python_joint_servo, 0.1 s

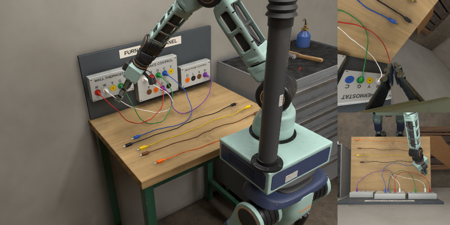R joints -30 30 -9 104 53 20 -67, 595 300 174, 42 40 -82, -69 72 0, 4. Torso joints 408. Base. Camera -622 742 785, 77 -42 -48, -51 -86 -6
arm.servo_j([-0.524, 0.523, -0.160, 1.812, 0.927, 0.351, -1.162])
arm.gripper.move(0.004)
torso.move(0.408)
base.move(0.000, 0.000, 0.000)

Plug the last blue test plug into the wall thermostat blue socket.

arm.servo_j([-0.392, 0.522, -0.059, 1.838, 0.973, 0.425, -1.401])
arm.gripper.move(0.007)
